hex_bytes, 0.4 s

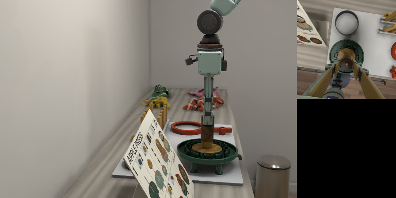R 217 354 1264, 0 100 0, 15 0 99, 46. Base. Camera 558, 0 22 97, 100 1 0

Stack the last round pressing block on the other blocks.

7FF803856800800800C82800800800
